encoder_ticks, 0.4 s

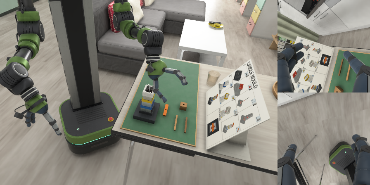R joints 14 11 84 37 -66 115, 600 -289 860, 13 -1 -99, -75 -66 -9, 126, tips 0 -75 146, 12 74 147, -12 74 147. L joints -1 15 90 10 -71 35, 739 224 1002, 89 25 -39, -20 -57 -80, 94, tips 0 56 145, 12 -55 147, -12 -55 147. Torso joints 709. Base. Camera 1228 -200 1518, -67 36 -65, 43 90 6
2212,2168,2999,2467,1297,3362,126,0,-75,146,12,74,147,-12,74,147,2032,2215,3072,2161,1244,2444,94,0,56,145,12,-55,147,-12,-55,147,709,0,0,2048

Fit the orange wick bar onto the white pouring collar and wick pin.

2212,2167,2999,2467,1297,3362,126,0,-75,146,12,74,147,-12,74,147,2042,2210,3056,2219,1261,2647,98,0,58,145,12,-56,146,-12,-57,147,709,0,0,2048
